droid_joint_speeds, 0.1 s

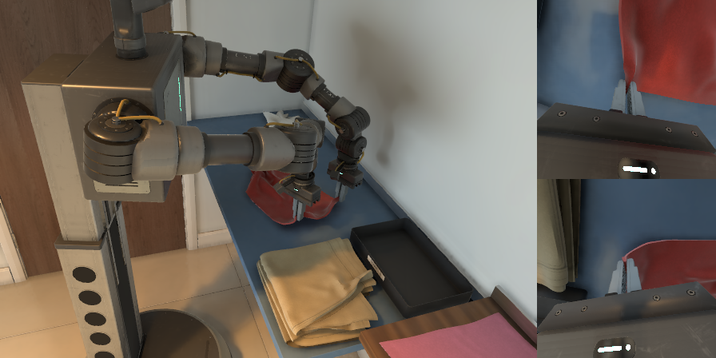R joints 80 -20 -109 61 -72 -1 124, 468 110 73, 0 0 -100, -74 67 0, 4. L joints 84 15 -121 57 -60 12 -2, 621 245 50, -2 2 -100, -66 75 3, 6. Torso joints 798. Base. Camera 317 -964 924, 4 83 -56, 100 -1 5

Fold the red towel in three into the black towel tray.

[0.15, 0.12, 0.23, 0.29, -0.21, -0.04, 0.35, 1.00, 0.27, 0.27, 0.20, 0.53, -0.19, -0.12, 0.26, 0.94, 0.000, 0.000, 0.000, 0.00]
